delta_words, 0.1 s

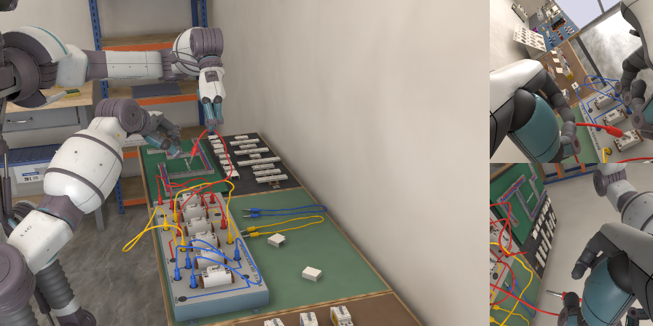R -193 510 1357, 68 70 23, -14 -18 97, 12, tips 25 35 133, 26 81 135, 9 54 93. L -108 466 1369, 0 100 -3, -25 3 97, 0, tips 24 -48 134, 28 -65 136, 9 -56 79. Base. Camera 843, -1 38 92, 100 4 0

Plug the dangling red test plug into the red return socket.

R right 27 up 16 near 7 tipaway 1 close 1t500499500i500499500m500500500 L right 0 tipaway 0 open 1t504477485i505521486m500500500 B500500500
